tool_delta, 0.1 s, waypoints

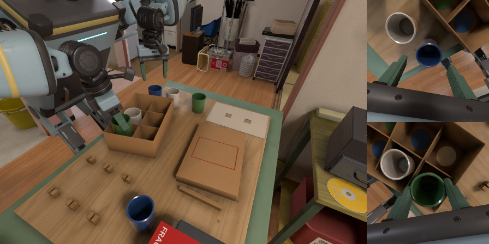R -178 362 434, 22 97 15, 55 0 -84, 58. L -104 339 692, 0 100 0, -95 1 -32, 74. Base. Camera 477, 2 64 77, 100 -4 0

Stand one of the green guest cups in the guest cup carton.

R492500529499500500497 L501500500 B500500500
